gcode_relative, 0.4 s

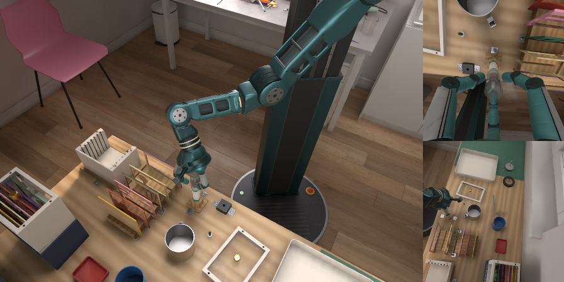R 274 -422 147, 0 -1 -100, -84 -54 1, 37, tips 0 -27 152, 23 13 153, -23 13 152. Base. Camera 815 -384 959, -65 2 -76, 3 100 0

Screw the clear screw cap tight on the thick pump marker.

G91 G1 X1.0 Y0.2 Z0.7 A-0.1 B-0.1 C19.6 S37.2
